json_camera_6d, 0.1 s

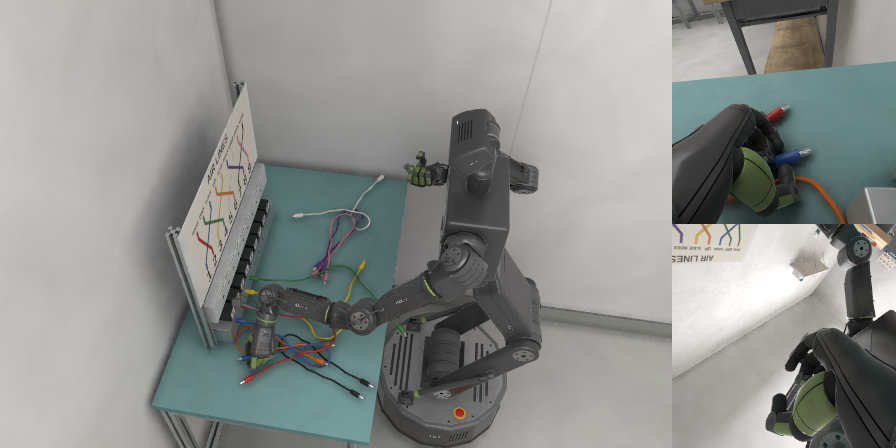R 253 -203 2024, -19 -57 -80, -47 77 -43, 17, tips 17 24 107, 17 69 108, 6 44 74, -10 40 66, -21 39 59. L -269 414 1936, -43 65 63, -19 -74 65, 9, tips 17 -30 104, 18 -65 107, 6 -44 74, -10 -40 66, -21 -39 59. Base. Camera 1746, -2 -64 -77
{"right": {"position": [0.253, -0.203, 2.024], "rotation": [-0.863, -0.292, 0.413, -0.468, 0.769, -0.435], "gripper": 0.017, "thumb": [0.017, 0.024, 0.107], "index": [0.017, 0.069, 0.108], "middle": [0.006, 0.044, 0.074], "ring": [-0.010, 0.040, 0.066], "little": [-0.021, 0.039, 0.059]}, "left": {"position": [-0.269, 0.414, 1.936], "rotation": [-0.885, -0.159, -0.438, -0.186, -0.741, 0.645], "gripper": 0.009, "thumb": [0.017, -0.030, 0.104], "index": [0.018, -0.065, 0.107], "middle": [0.006, -0.044, 0.074], "ring": [-0.010, -0.040, 0.066], "little": [-0.021, -0.039, 0.059]}, "base": [0.000, 0.000, 0.000]}

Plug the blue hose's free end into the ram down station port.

{"right": {"position": [0.254, -0.203, 2.024], "rotation": [-0.863, -0.293, 0.412, -0.468, 0.770, -0.434], "gripper": 0.018, "thumb": [0.017, 0.024, 0.107], "index": [0.017, 0.070, 0.108], "middle": [0.006, 0.044, 0.074], "ring": [-0.010, 0.040, 0.066], "little": [-0.021, 0.039, 0.059]}, "left": {"position": [-0.267, 0.417, 1.940], "rotation": [-0.885, -0.158, -0.437, -0.186, -0.741, 0.645], "gripper": 0.013, "thumb": [0.017, -0.027, 0.106], "index": [0.017, -0.066, 0.108], "middle": [0.006, -0.044, 0.074], "ring": [-0.010, -0.040, 0.066], "little": [-0.021, -0.039, 0.060]}, "base": [0.000, 0.000, 0.000]}
